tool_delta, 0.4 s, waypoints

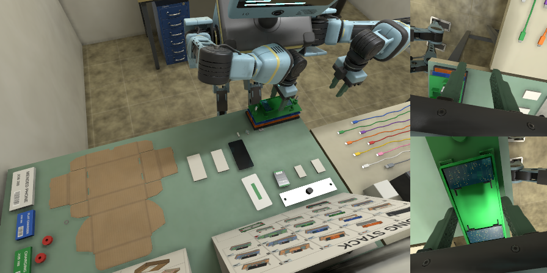R 303 770 648, 0 100 0, -30 0 95, 64. L 516 695 645, 0 100 0, 28 0 -96, 36. Base. Camera 867, 0 85 52, 100 0 0

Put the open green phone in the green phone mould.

R500499505500500500494 L500500500 B500500500
